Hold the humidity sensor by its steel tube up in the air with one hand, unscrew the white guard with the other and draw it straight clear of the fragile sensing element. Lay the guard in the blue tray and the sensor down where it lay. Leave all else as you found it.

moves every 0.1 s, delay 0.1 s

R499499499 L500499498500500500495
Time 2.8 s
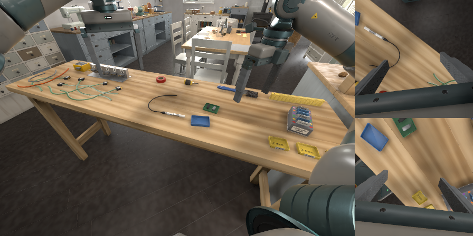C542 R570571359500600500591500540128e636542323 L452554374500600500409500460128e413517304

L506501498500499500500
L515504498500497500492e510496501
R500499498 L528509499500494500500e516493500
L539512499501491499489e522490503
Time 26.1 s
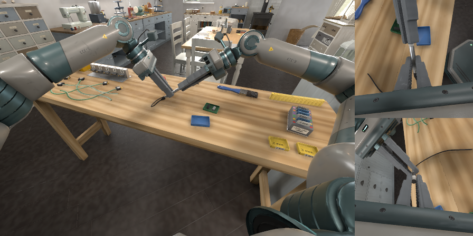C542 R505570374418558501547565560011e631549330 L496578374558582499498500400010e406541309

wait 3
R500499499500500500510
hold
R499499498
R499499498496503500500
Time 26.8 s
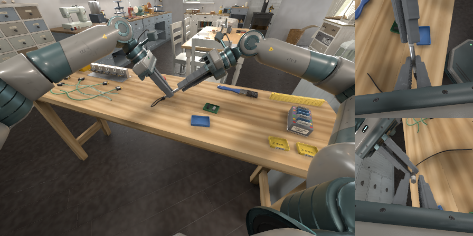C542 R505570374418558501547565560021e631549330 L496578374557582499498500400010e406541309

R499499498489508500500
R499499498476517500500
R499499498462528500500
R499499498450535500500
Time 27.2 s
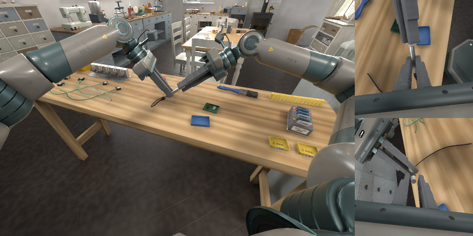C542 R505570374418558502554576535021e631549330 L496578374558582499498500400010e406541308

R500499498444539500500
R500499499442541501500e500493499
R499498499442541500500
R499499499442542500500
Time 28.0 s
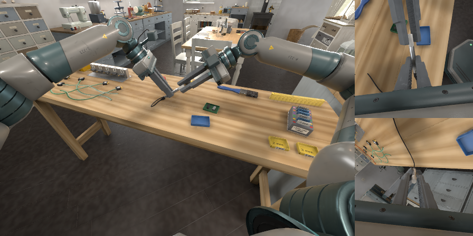C542 R505570374418558502521532408021e632546329 L496578374558582499498500400010e406541309

R499499499441541501500
R499498499441541501500
R499499498442541500500
R500498498442541500500
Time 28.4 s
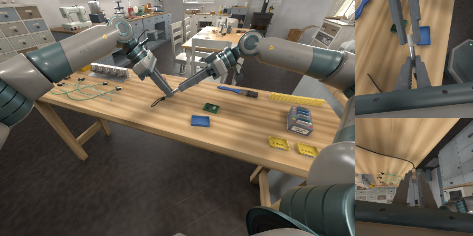C542 R504570374418557501469458415021e632544329 L496578374558582499498500400010e406541309

R500499498442541500500e498491500
R500499499442542500500
R499499499442542500500
R499499499441542500500
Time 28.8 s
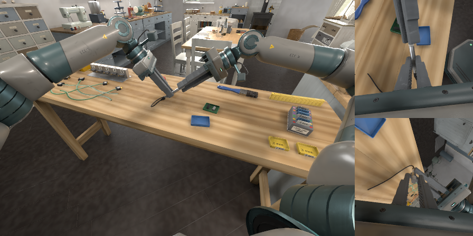C542 R505570374418558502444422471021e632541328 L496578373558582499498500400010e406541309

R499499498441541501500
R500498499442541501500
R500499498442541500500e499490499
R500498498442541500500
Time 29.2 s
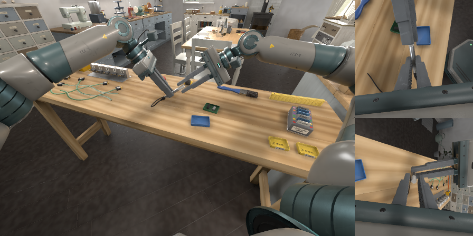C542 R505570374418557502455434560021e632539328 L496578374558582499498500400010e406541309

R499499498442541500500
R499499499450535500500
R499499499464525500500
R500499499479515500500
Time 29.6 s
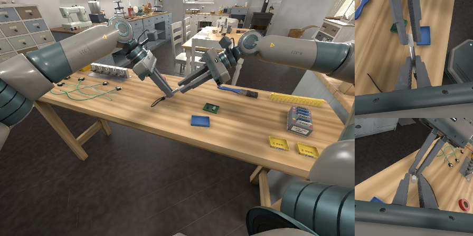C542 R505570374418558502486478597021e632536328 L496578374558582499498500400010e406541309

hold
hold
R499499498500500500479
R499499498500500500500
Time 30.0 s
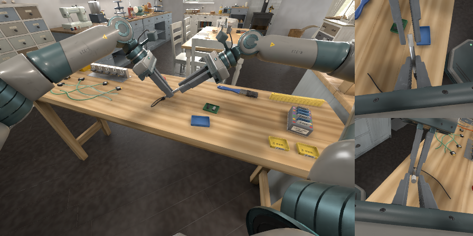C542 R505570374418558502496491599018e632536327 L496578374558582499498500400010e406541308

hold
hold
hold
R499498499512492500500
R499498499531479500500e498502502
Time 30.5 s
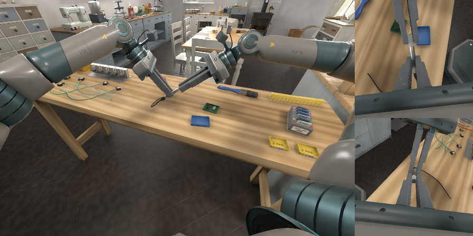C542 R505570373418558502494488599011e632536327 L496578374557582499498500400010e406541309

R499499499547467500500
R500499499555461499500
R500499498558459499500
R500499498558459500500
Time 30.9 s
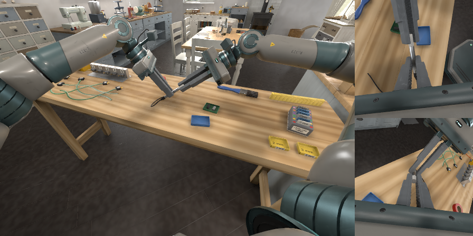C542 R505570374418558501462444574011e632538328 L496578374558582499498500400010e406541309

R499499498559459500500
R499499499559459500500e498505503
R499499499559459499500
R500499499559459499500
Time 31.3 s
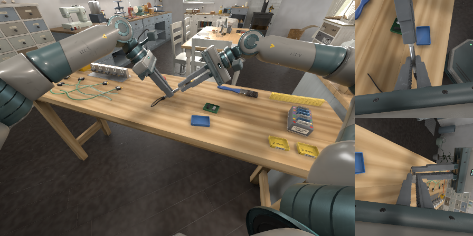C542 R505570374418558502443419489011e632540328 L496578374557582499498500400010e406541308

R500499498559459499500
R500499499559459500500
R500499499559459500500
R500499499558459499500
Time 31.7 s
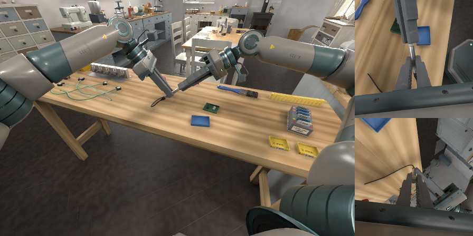C542 R505570373418558502460446426011e632543329 L496578374557582499498500400010e406541309

R499498499559459499500e498505503
R499498499559459499500
R499499499559458499500
R500499499559458500500
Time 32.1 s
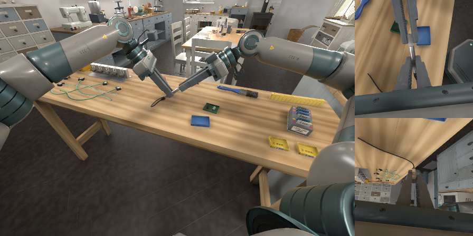C542 R505570373418558502510517402011e632545329 L496578374558582499498500400010e406541308

R500499499559459500500e498505502
R500499499559459500500
R500498498559459499500
R499498498559459499500
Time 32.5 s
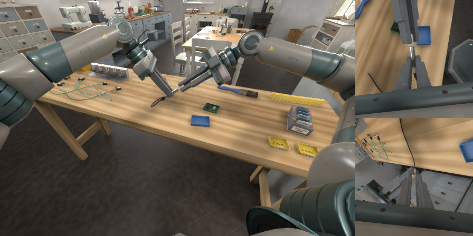C542 R505570373418558502549571449011e632547330 L496578374557582499498500400010e406541308

R500498499559459499500
R500498499559459500500e498504502
R501498499553462500500
R501498499546468500500
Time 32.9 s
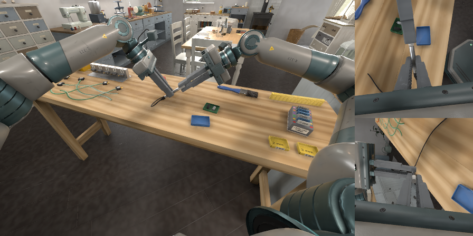C542 R505570374418558501556578528011e632549330 L496578374558582499498500400010e406541309

R501498499532477500500
R501498499518487500500
R501498499508495500500
hold
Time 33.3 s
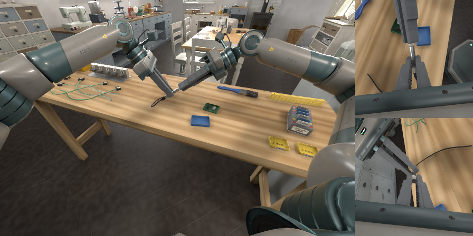C542 R505570374418558501547566559011e631550330 L497578374558582499499500400010e406541309

hold
hold
R500498499500501500510
hold
